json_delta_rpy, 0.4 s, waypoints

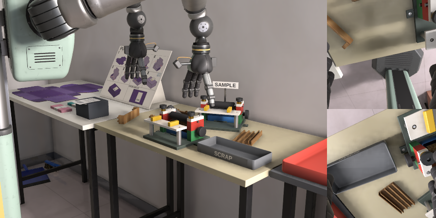R 542 -149 197, 0 0 -100, 0 100 0, 126, tips 0 -75 145, 23 74 147, 0 74 147, -23 74 147. L 445 201 217, 0 0 -100, 0 -100 0, 126, tips 0 76 145, 23 -74 147, 0 -74 147, -23 -74 147. Base. Camera -76 -1278 485, 38 89 -25, 92 -40 -1

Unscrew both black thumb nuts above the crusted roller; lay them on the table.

{"right": {"position": {"x": -1.2, "y": 0.1, "z": 1.2}, "rotation": {"roll": 0.0, "pitch": -0.2, "yaw": 0.0}}, "left": {"position": {"x": -2.4, "y": 1.1, "z": 1.2}, "rotation": {"roll": 0.0, "pitch": -0.2, "yaw": 0.0}}, "base": {"forward": 76.2, "left": 18.4, "turn_left": 0.1}}
